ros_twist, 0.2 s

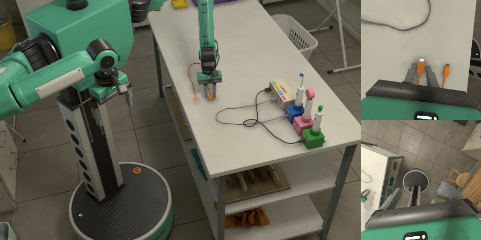R 461 -197 484, 0 0 -100, 0 -100 0, 110. L 272 469 14, 22 -19 -96, -65 -76 0, 28. Base. Camera 1314 -726 1345, -53 50 -68, 72 69 -6

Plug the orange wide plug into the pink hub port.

right_twist: {linear: {x: -0.001, y: -0.002, z: 0.000}, angular: {x: 0.00, y: 0.00, z: 0.00}}
right_gripper: {position: 0.110}
left_twist: {linear: {x: -0.001, y: 0.001, z: -0.003}, angular: {x: 0.00, y: 0.00, z: 0.00}}
left_gripper: {position: 0.028}
cmd_vel: {linear: {x: 0.000, y: 0.000}, angular: {z: 0.00}}
